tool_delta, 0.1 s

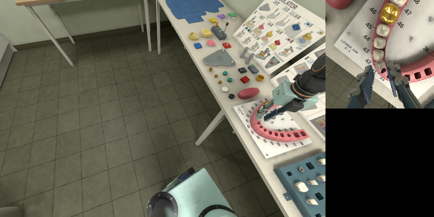R 443 525 259, 0 100 -1, 96 0 -30, 27. Base. Camera 614, 0 87 49, 100 0 0

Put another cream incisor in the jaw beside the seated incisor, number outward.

R495504475500500499500 B500500500
